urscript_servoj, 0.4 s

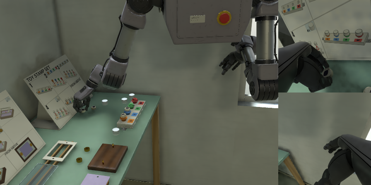R joints -23 0 137 21 -70 24, 361 -178 232, 10 57 -82, 98 -19 -1, 96, tips 15 -12 123, 26 105 124, 5 106 125, -16 106 122, -40 102 103. L joints 4 22 68 -13 -85 112, 351 559 40, 0 0 -100, 40 -92 0, 20, tips 15 -29 124, 22 -65 125, 5 -63 125, -11 -40 63, -27 -38 57. Torso joints 570. Base. Camera -1129 215 759, 92 2 -39, 1 -100 -4
servoj([-0.4001, 0.0030, 2.3997, 0.3728, -1.2277, 0.4262]) # right
rq_move(0) # right
set_thumb([0.015, -0.012, 0.123]) # right
set_index([0.026, 0.105, 0.124]) # right
set_middle([0.005, 0.106, 0.125]) # right
set_ring([-0.016, 0.106, 0.122]) # right
set_little([-0.040, 0.102, 0.103]) # right
servoj([0.0694, 0.3799, 1.1804, -0.2287, -1.4880, 1.9556]) # left
rq_move(202) # left
set_thumb([0.015, -0.029, 0.124]) # left
set_index([0.022, -0.065, 0.125]) # left
set_middle([0.005, -0.063, 0.125]) # left
set_ring([-0.011, -0.040, 0.063]) # left
set_little([-0.027, -0.038, 0.057]) # left
set_torso([0.570])
set_base([0.000, 0.000, 0.0000])

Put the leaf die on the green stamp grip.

servoj([-0.4006, 0.0015, 2.3998, 0.3719, -1.2272, 0.4249]) # right
servoj([-0.1438, 0.3997, 1.5527, -0.2557, -1.3933, 1.5985]) # left
rq_move(242) # left
set_thumb([0.016, -0.048, 0.118]) # left
set_index([0.021, -0.054, 0.122]) # left
set_middle([0.005, -0.052, 0.120]) # left
set_ring([-0.011, -0.041, 0.059]) # left
set_little([-0.027, -0.038, 0.054]) # left
set_base([0.000, 0.000, -0.0004])
